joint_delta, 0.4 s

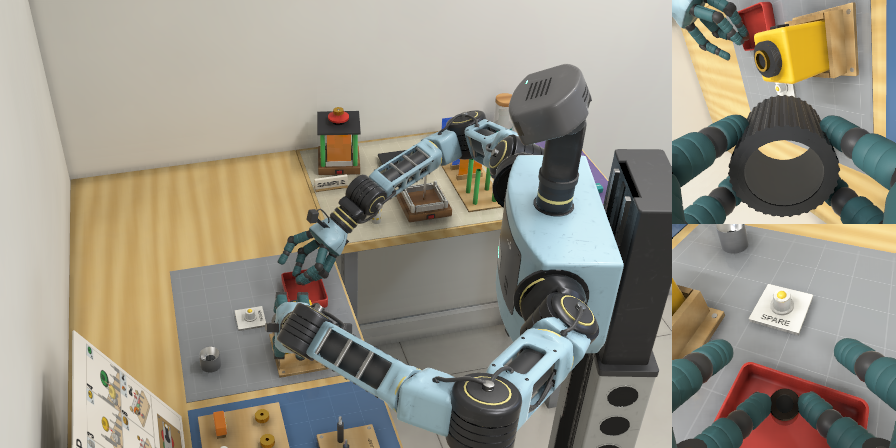R joints 27 71 -45 122 -127 33 -73, 520 -195 75, 66 46 -59, 57 -82 -1, 57, tips 19 -37 131, 19 37 131, -19 16 131, -19 -15 131. L joints 116 61 -115 105 -43 46 119, 509 121 222, 20 -73 -65, 1 66 -75, 39, tips 18 28 131, 19 -28 130, -19 -26 130, -19 26 131. Torso joints 643. Base. Camera 379 1243 1302, 3 -79 -61, -100 -3 -1

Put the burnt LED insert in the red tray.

R462472486466437466510501t500500500i500501500m500485494r500514494 L500500500500500500500485t499489498i502517495m502514496r502485496 B500500500
